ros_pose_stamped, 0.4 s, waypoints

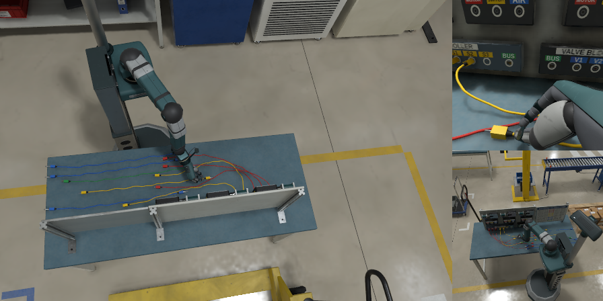R 277 -514 911, 59 -22 -77, -36 -93 0, 0, tips 15 38 124, 16 57 126, 6 44 74. Base. Camera 38 -1050 2802, 21 32 -92, 95 -30 11
pose: {position: {x: 0.2770, y: -0.5136, z: 0.9109}, orientation: {x: 0.926, y: -0.171, z: 0.330, w: 0.060}}
gripper: {position: 0.0000}
thumb: {thumb_x: 0.0150, thumb_y: 0.0376, thumb_z: 0.1243}
index: {index_x: 0.0159, index_y: 0.0565, index_z: 0.1260}
middle: {middle_x: 0.0062, middle_y: 0.0436, middle_z: 0.0738}
base: {forward: 0.0000, left: 0.0000, turn_left: 0.000}

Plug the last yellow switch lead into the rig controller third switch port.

pose: {position: {x: 0.2761, y: -0.5130, z: 0.9038}, orientation: {x: 0.931, y: -0.152, z: 0.324, w: 0.075}}
gripper: {position: 0.0113}
thumb: {thumb_x: 0.0149, thumb_y: 0.0276, thumb_z: 0.1243}
index: {index_x: 0.0149, index_y: 0.0655, index_z: 0.1250}
middle: {middle_x: 0.0062, middle_y: 0.0436, middle_z: 0.0740}
base: {forward: 0.0000, left: 0.0000, turn_left: 0.001}
